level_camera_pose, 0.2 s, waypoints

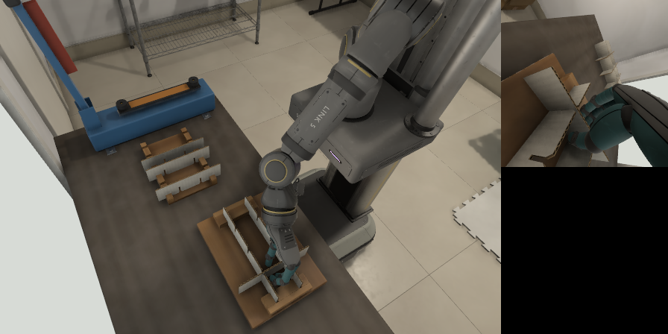R 75 651 228, -31 94 -17, 45 -1 -89, 17, tips 12 24 105, 18 54 105, 4 54 105. Base. Camera 1503, 4 80 59, 100 -5 0
R519663307469594483545499411017t500500500i500500500m500500500 B500500500

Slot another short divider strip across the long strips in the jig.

R519659307469594483545499411017
